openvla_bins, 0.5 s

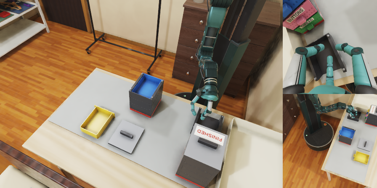R 298 105 981, -26 93 27, -15 -32 94, 37, tips 0 -27 152, 23 13 152, -23 13 153. Base. Camera 900, 1 -66 -76

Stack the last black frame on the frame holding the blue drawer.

128 151 156 128 128 128 63 128 128 128 128 128 128 128 128 128 128 128 128
